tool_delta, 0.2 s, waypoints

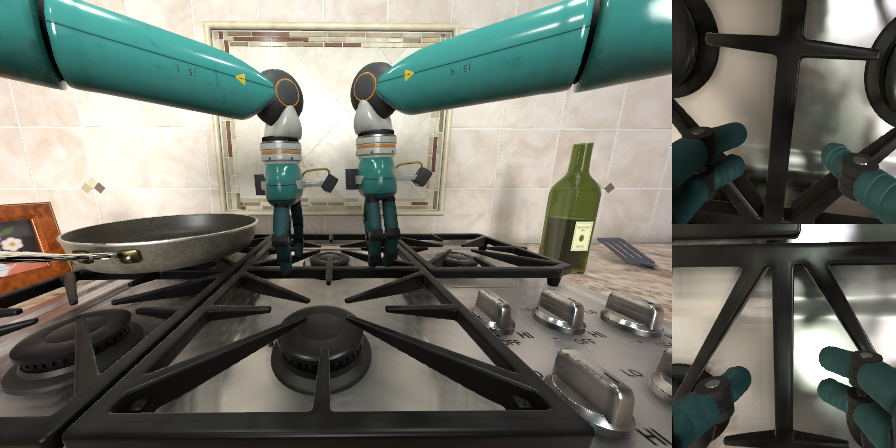R 65 109 356, 4 100 5, 5 5 -100, 43, tips 0 -30 146, 12 30 147, -12 29 147. L -77 118 354, 2 100 5, 5 4 -100, 48, tips 0 33 145, 12 -32 146, -12 -33 146. Base. Head 0 10. Camera 188, 0 18 98, 100 0 0

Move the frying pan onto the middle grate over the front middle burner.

R514505470500502500499t500500500i500499500m500500500 L495498465t500500500i500499500m500501501 B500500500
